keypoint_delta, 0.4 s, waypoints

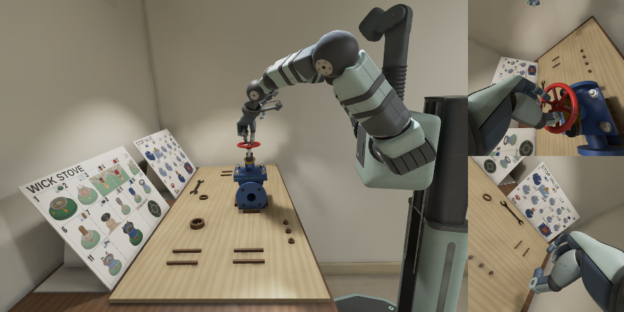R 105 118 1189, 0 100 0, -100 0 10, 22, tips 14 15 90, 13 64 91, 5 37 62, -8 34 56. L 45 162 866, 0 100 -2, 44 -2 -90, 16, tips 13 -19 104, 13 -59 105, 5 -36 62, -8 -34 55. Base. Camera 417, -2 24 97, 100 6 0

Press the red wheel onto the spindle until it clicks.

R500500500495500501504500500t500500500i500500500m500500500r500500500 L498500501496500509505499490t500494500i500510500m500500500r500500500 B500500500
